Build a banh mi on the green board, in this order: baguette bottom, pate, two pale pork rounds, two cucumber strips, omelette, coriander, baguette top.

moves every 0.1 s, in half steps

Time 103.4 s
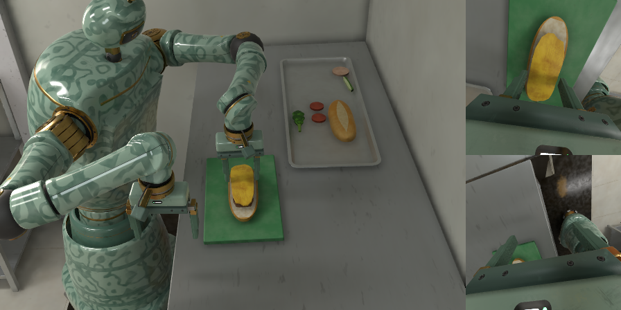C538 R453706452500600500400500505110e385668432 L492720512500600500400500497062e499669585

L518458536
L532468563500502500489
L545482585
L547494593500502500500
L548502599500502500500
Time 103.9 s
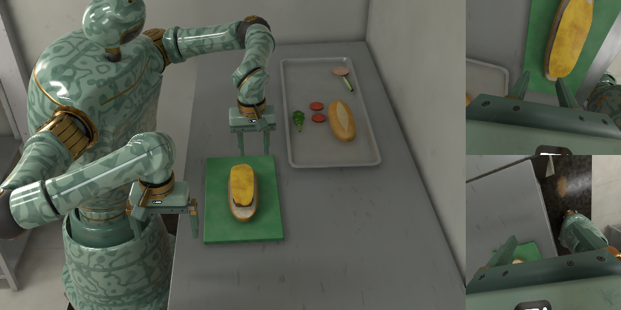C538 R453706452500600500400500505110e385668432 L501715531500600499400500499051e505665601

L548506599
L548510599502502501500
L549510597e510524592
L549510597502502501500
L548510599502504501500
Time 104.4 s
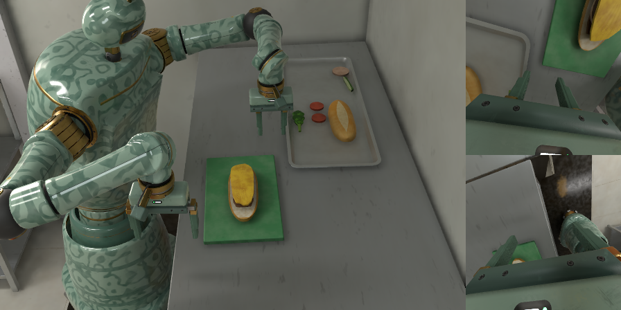C538 R453706452500600500400500505110e385668432 L514717556500600499400500500051e509669626

L548510599
L548510599
L548512599501502498500
L549512597
L548516596
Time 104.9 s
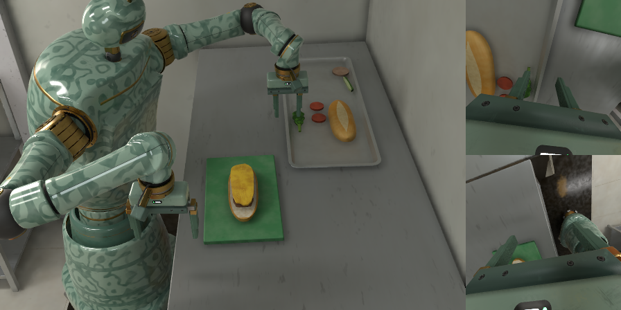C538 R453706452500600500400500505110e385668432 L527720581500600499400500503051e505675648

L547520593502502501500
L542530586
L536538573501502498500
L522540546
L510536522
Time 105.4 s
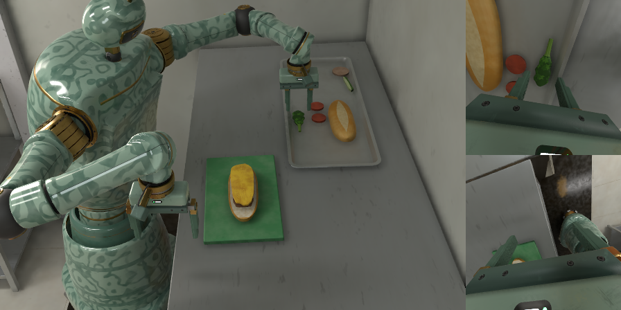C538 R453706452500600500400500505110e385668432 L536729598500600499400500504051e499681661

L503522507
hold
hold
hold
L500500500500500500472
L503506499502500501500
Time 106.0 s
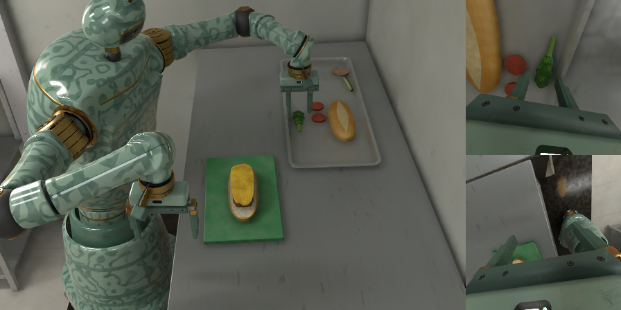C538 R453706452500600500400500505110e385668432 L536731599500600500400500504034e499683662

L505508499502498501500
L505510499
L503508499
L502508501
L500506500
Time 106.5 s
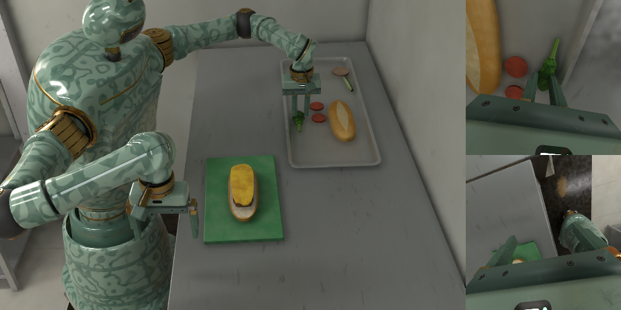C538 R453706452500600500400500505110e385668432 L538734599500600500400500503023e500684660

L500506500
L500506500
L499506502
L499506502
L500498500
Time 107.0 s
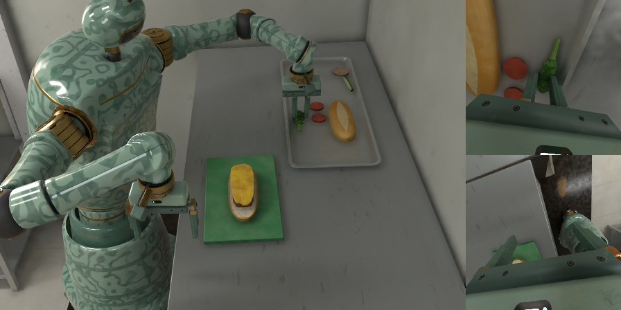C538 R453706452500600500400500505110e385668432 L538735599500600500400500503023e500685660

hold
hold
hold
hold
hold
L499502502
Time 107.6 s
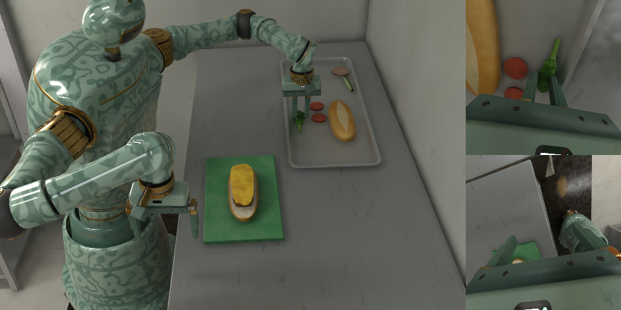C538 R453706452500600500400500505110e385668432 L538735598500600500400500503023e500684660

hold
L504502500
L509502501
L512502500
L512500500
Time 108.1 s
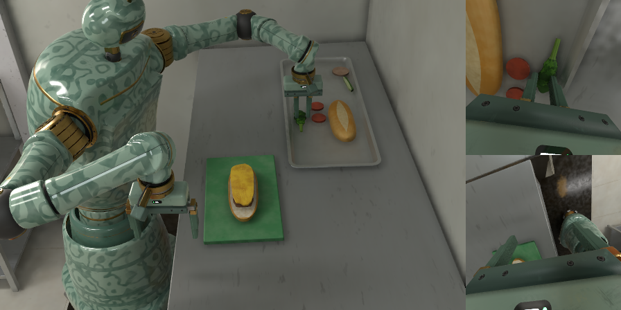C538 R453706452500600500400500505110e385668432 L539735598499600500400499503023e500685660

L507496500
L502492501500498500520
L490488501
L481488500
L483494501
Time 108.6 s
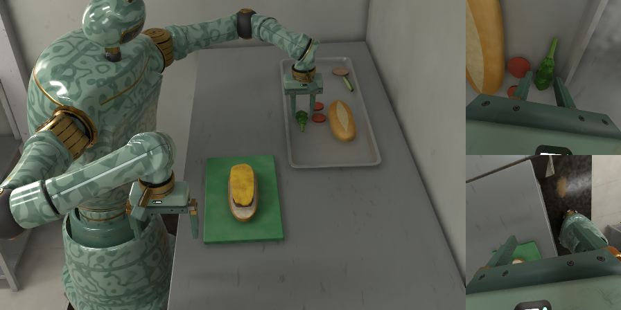C538 R453706452500600500400500505110e385668432 L538733598499600500400499502043e500684660

hold
hold
L500498500
L500498500500502500497
L503500499499502497500
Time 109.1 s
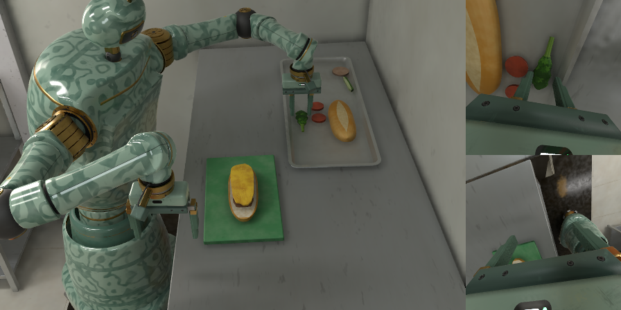C538 R453706452500600500400500505110e385668432 L538733599499600500400499503040e500684660

L504504500499502497500
L502510501
L500516500
L500514500
L500508500500500500497
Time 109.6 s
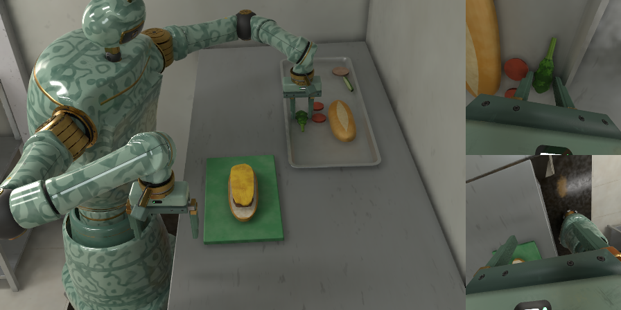C538 R453706452500600500400500505110e385668432 L538736598500600500400500504040e500685660

L499504502500500500497
hold
hold
L498500499500500500497
hold
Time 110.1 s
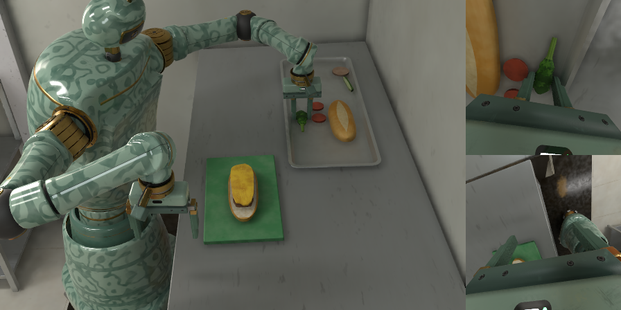C538 R453706452500600500400500505110e385668432 L538736598500600500400500504034e500685660

L500500500500500500497
L499498502
L499498502500500500497
hold
L500498500500500500497
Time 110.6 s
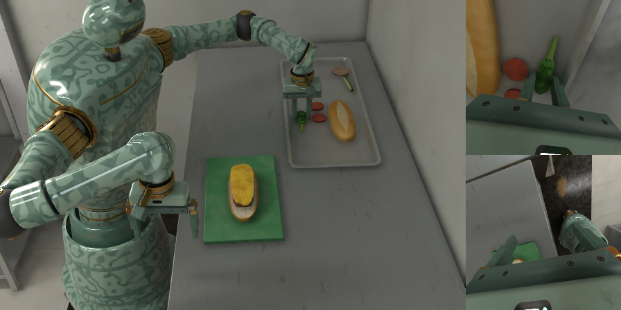C538 R453706452500600500400500505110e385668432 L538736599500600500400500504028e500686660

hold
L498500499500500500497
hold
L497500501500500500497
L499498502
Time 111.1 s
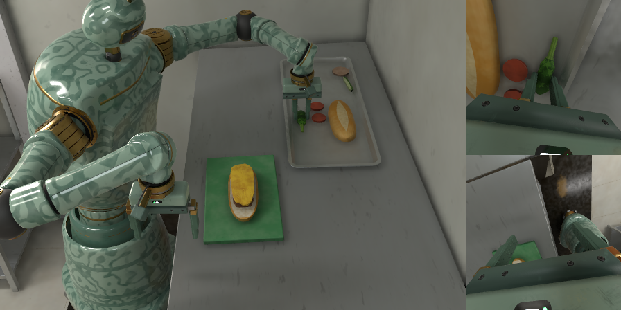C538 R453706452500600500400500505110e385668432 L538737598500600500400500504025e500686660

L499496502
L500490500
L500480500
L498466499
L498456499
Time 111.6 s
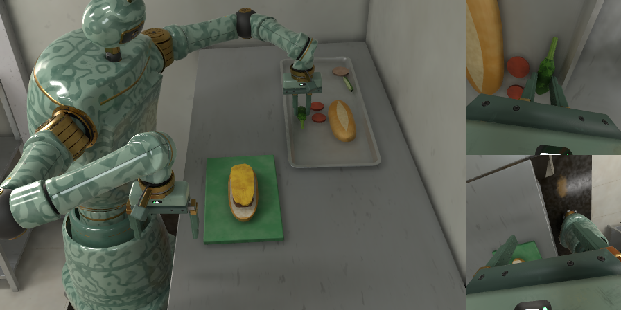C538 R453706452500600500400500505110e385668432 L538731598500600500400500504025e500684660

L498454499
L499460502
L499474502
hold
hold
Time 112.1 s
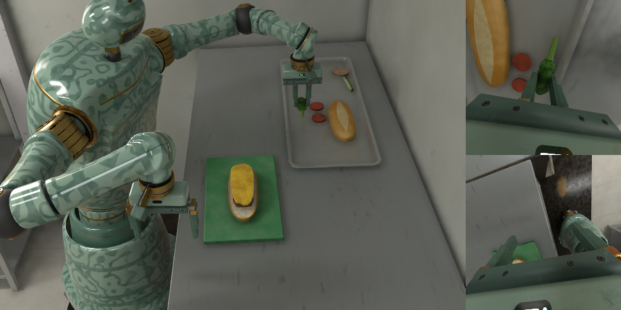C538 R453706452500600500400500505110e385668432 L538725599500600500400500504025e500680660

hold
L498498499
L493488489
L485476475
L475466457
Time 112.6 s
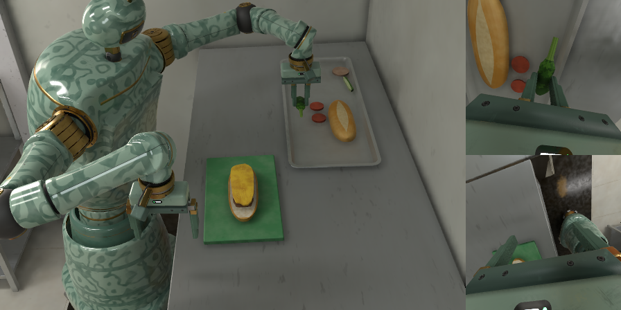C538 R453706452500600500400500505110e385668432 L536722595500600500400500504024e501678658

L468462441
L457464423498498499500
L448470408
L442476398499498502500
L443484396499498502500
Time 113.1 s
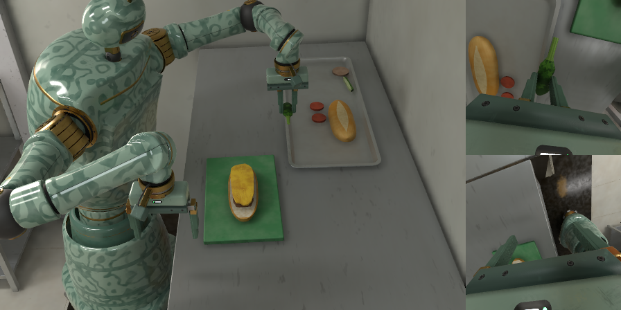C538 R453706452500600500400500505110e385668432 L524714573500600500400500502024e506671645

L442490398
L442494398498498499500
L442496398500498500500
L441496395500498500500
L441496395497498501500
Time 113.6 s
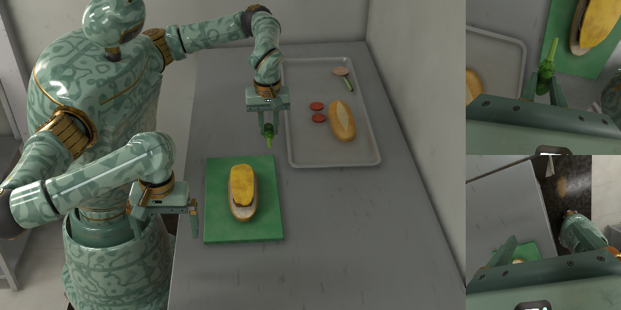C538 R453706452500600500400500505110e385668432 L509713546500600501400500500024e508665621

L442498398497498501500
L444500399
L445502402498498499500e477500402
L450502412498498499500e473502412
L458504426e473502428
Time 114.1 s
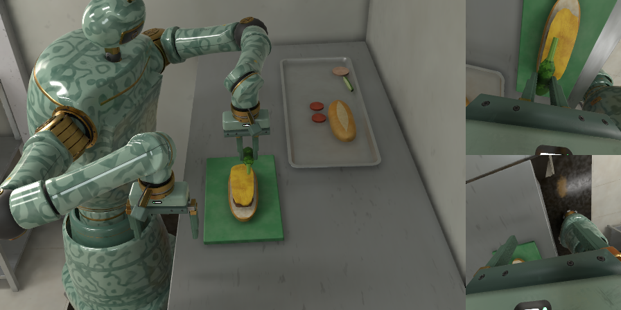C538 R453706452500600500400500505110e385668432 L495714521500600501400500499024e503663595

L469504447e478502447
L479504464e486508466
L491502480
hold
hold
hold
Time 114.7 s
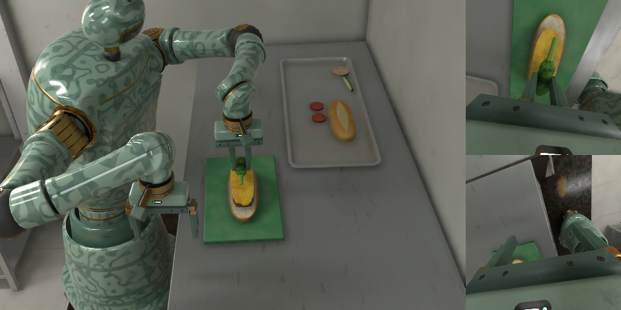C538 R453706452500600500400500505110e385668432 L491715514500600500400500499024e499664587

hold
L499498502500498500500
hold
L501498503
hold
hold
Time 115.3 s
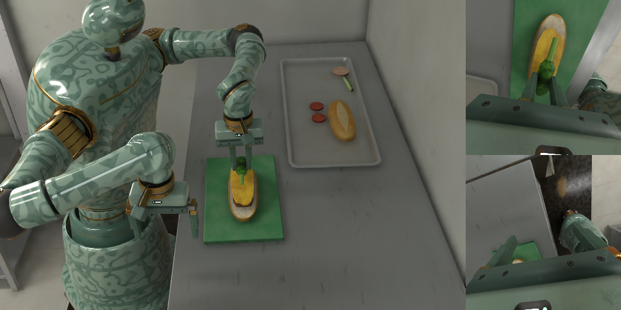C538 R453706452500600500400500505110e385668432 L492715515500600500400500498024e499664587

hold
L497510501
L497520501
L499526502
L499524502
L497522501
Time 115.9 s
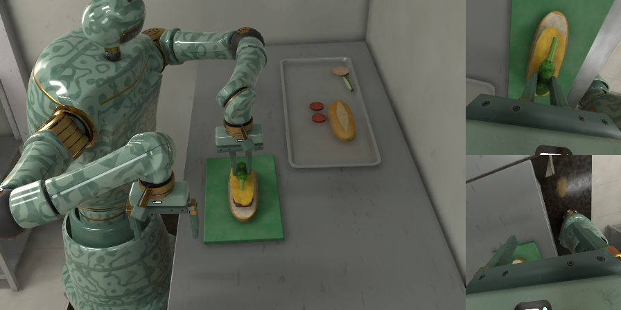C538 R453706452500600500400500505110e385668432 L492719515500600500400500498024e500667587

L497516501
L500510500
L500504500500500500513
hold
hold
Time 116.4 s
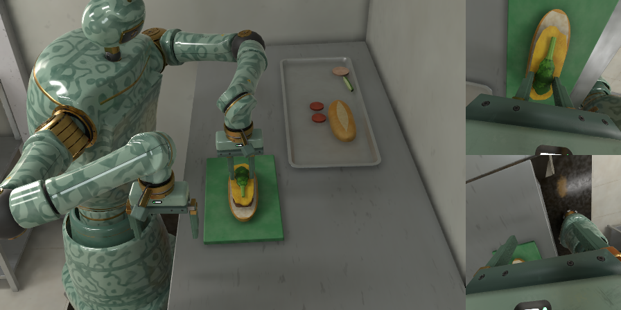C538 R453706452500600500400500505110e385668432 L492722515500600500400500498037e500669587

hold
hold
hold
L502478504
L507458511
L531454535
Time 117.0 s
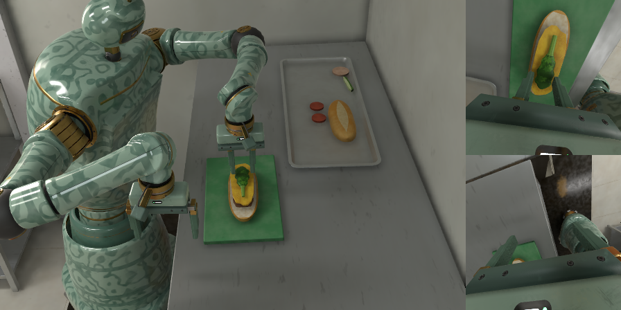C538 R453706452500600500400500505110e385668432 L493717516500600500400500498037e500666588

L555464561500502500540
L574478579499502502540
L580490585500500500540
L579498587
L580500588
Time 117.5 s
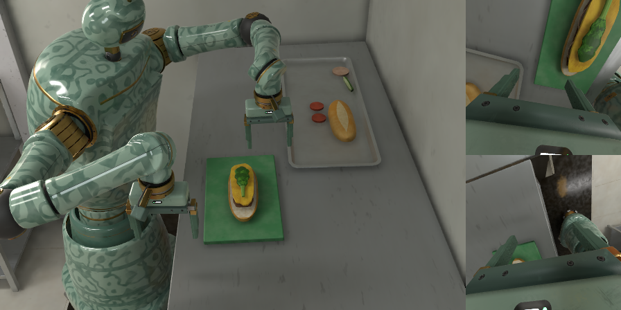C538 R453706452500600500400500505110e385668432 L512713536500600499400500498091e507665607

L580502588502502501500
L580502588
L579504587
L579504587
L579502587
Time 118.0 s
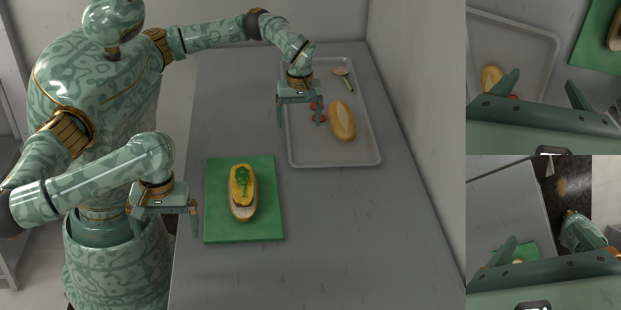C538 R453706452500600500400500505110e385668432 L533714559499600499400499499091e509669626

L580502588
L580504588
L579504587501502498500
L579506587
L579510587
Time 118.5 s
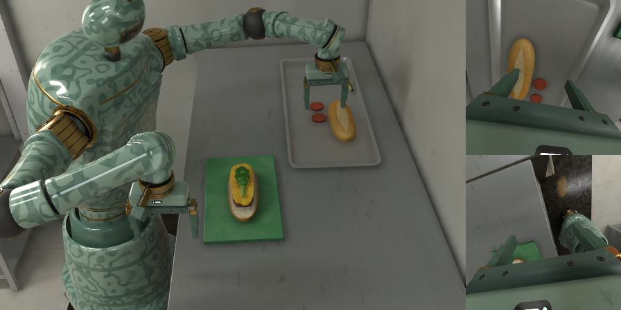C538 R453706452500600500400500505110e385668432 L554715581499600499400499500091e508673636

L574516579
L566524572
L546530548
L524534526
L509522508
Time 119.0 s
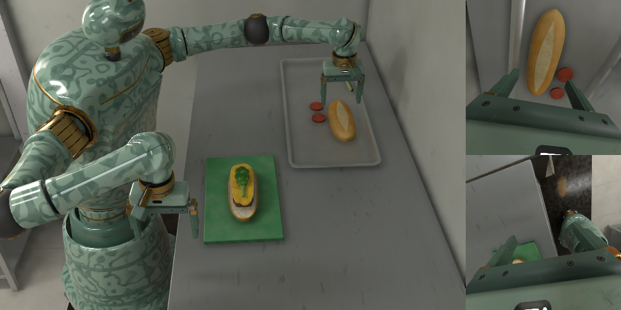C538 R453706452500600500400500505110e385668432 L567723595499600499400499500091e508678636

hold
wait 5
L498498499
hold
hold
hold
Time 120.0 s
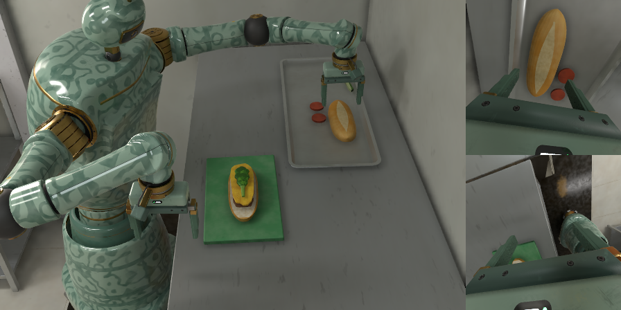C538 R453706452500600500400500505110e385668432 L567723594500600500400500500091e508679636

L500508493500500500485
L501518487
L503530483
L502538485
L501540491
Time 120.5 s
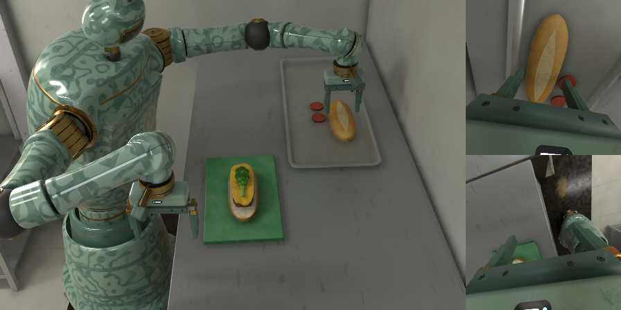C538 R453706452500600500400500505110e385668432 L568729591500600500400500500076e509682634

L500534496
L500526500500500500500
L500520500
L498512499
L498506499
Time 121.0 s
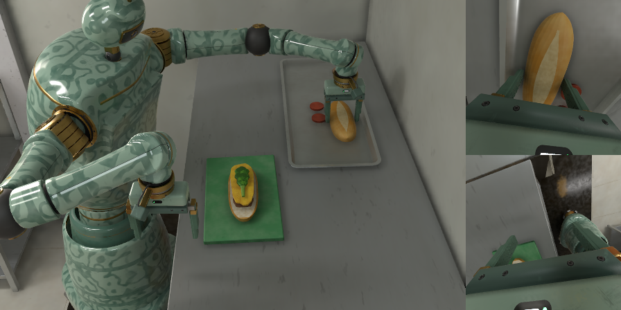C538 R453706452500600500400500505110e385668432 L568736591500600500400500500076e509685633

hold
hold
L499498502500500500481
hold
hold
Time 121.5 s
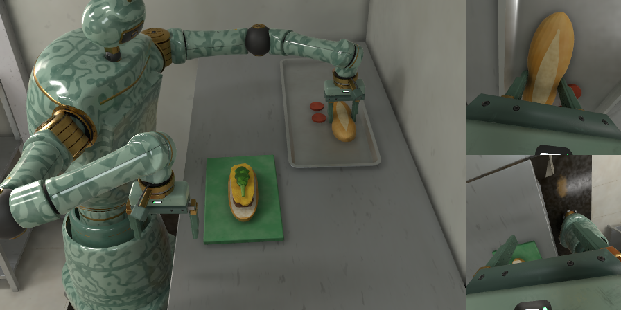C538 R453706452500600500400500505110e385668432 L568736591500600500400500500058e509686633

hold
hold
L500490500
L500480500
L498464499
L497454501
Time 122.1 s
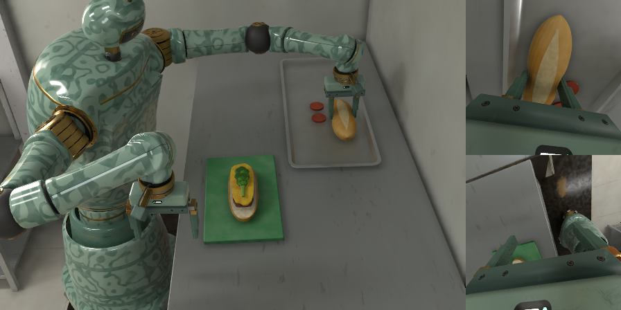C538 R453706452500600500400500505110e385668432 L568731591500600500400500500058e509684633

L497452501
L499458502
L500474500
hold
hold
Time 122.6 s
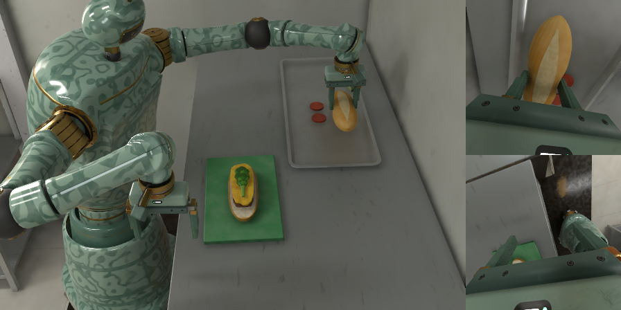C538 R453706452500600500400500505110e385668432 L568724591500600500400500500057e509680632

hold
hold
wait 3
L491488492
L482476483501500498500
L471464471
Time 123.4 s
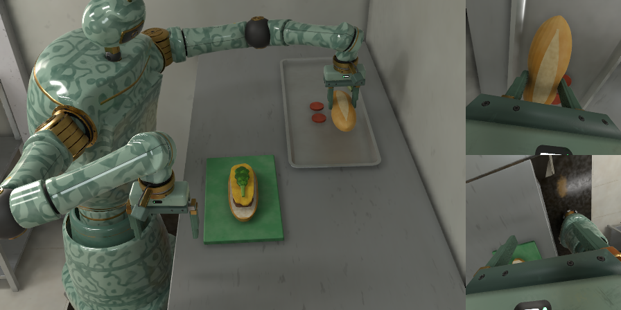C538 R453706452500600500400500505110e385668432 L566722589500600500400500500057e509679633

L461458460
L446458447
L435464433
L426472425
L423480422
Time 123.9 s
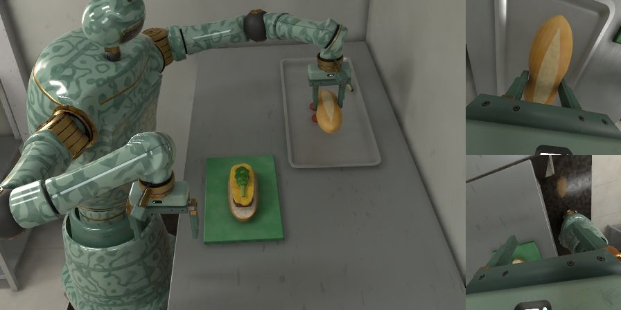C538 R453706452500600500400500505110e385668432 L552713575501600501400501500057e509673631

L423486422499498502500
L422490421
L422492421
L422494421
L423496422
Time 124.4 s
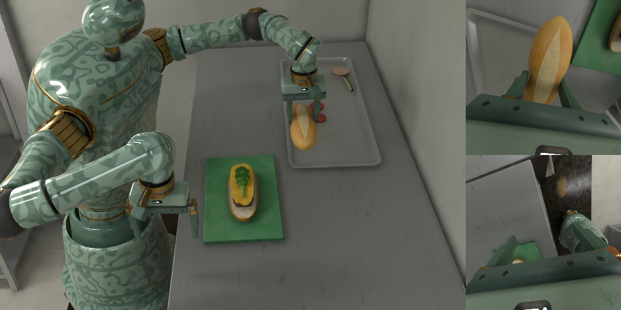C538 R453706452500600500400500505110e385668432 L532711554500600501400500499057e508668622

L423496422
L423496422
L422496421
L422496421498498499500
L423498422
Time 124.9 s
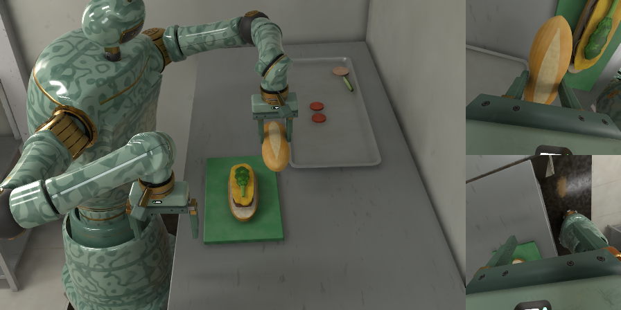C538 R453706452500600500400500505110e385668432 L512710533500600501400500499057e506663605

L425500423
L427500426
L436502436
L447504448
L462504463
